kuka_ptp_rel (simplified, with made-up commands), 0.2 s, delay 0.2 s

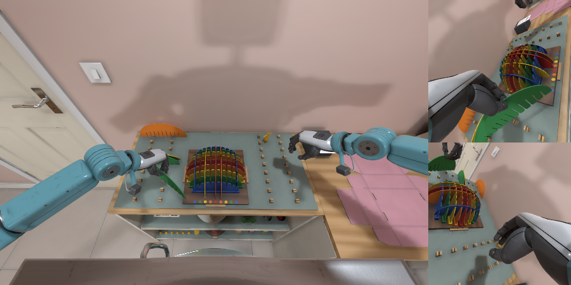R joints 61 71 -89 104 80 -21 -9, 449 -298 215, 11 9 -99, 77 63 14, 20, tips 15 30 124, 21 64 125, 4 64 125. L joints 18 48 -41 116 39 -55 13, 396 185 177, 1 -2 -100, -81 59 -2, 0, tips 15 -40 124, 22 -52 125, 4 -54 125. Torso joints 476. Base. Head 0 52. Camera 100 0 726, 62 0 -79, 0 -100 0

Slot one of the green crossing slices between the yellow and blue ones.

R: PTP_REL {A1 0.00, A2 -0.03, A3 0.00, A4 -0.07, A5 0.12, A6 0.00, A7 -0.11}
R: GRIP(19.7)
L: PTP_REL {A1 5.54, A2 -2.58, A3 -2.68, A4 -4.07, A5 7.70, A6 -1.16, A7 -9.48}
